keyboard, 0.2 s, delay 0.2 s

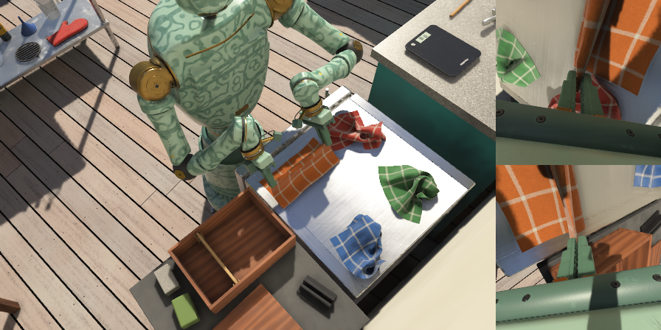R -38 1093 533, 36 83 -42, 52 -55 -65, 2. L 147 1095 678, 34 84 -43, -53 55 64, 8. Base. Camera 1177, -9 87 48, 99 10 0

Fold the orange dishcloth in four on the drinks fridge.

R> a8 f11 w10 k3 l2 x2 L> a7 f9 w9 k2 l2 x4
